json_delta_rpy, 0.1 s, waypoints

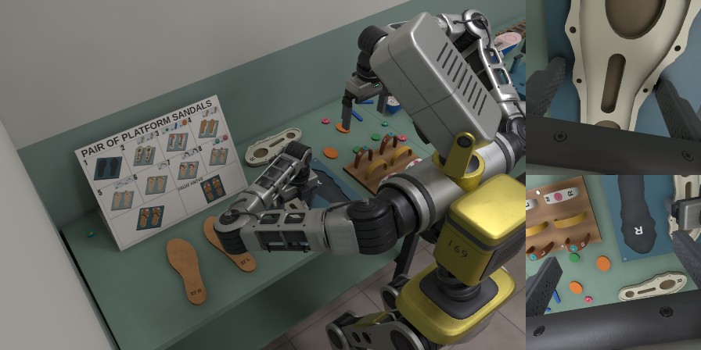R 340 -33 307, 0 0 -100, 0 100 0, 110. L 383 144 27, 0 0 -100, -5 -100 0, 90. Base. Camera -335 718 1060, 60 -39 -70, -56 -83 -3

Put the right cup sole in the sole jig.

{"right": {"position": {"x": -0.1, "y": -0.1, "z": -0.1}}, "left": {"position": {"x": -0.1, "y": -0.1, "z": 25.6}, "rotation": {"roll": 0.0, "pitch": -0.2, "yaw": 0.0}}, "base": {"forward": 0.4, "left": 0.1, "turn_left": 0.0}}
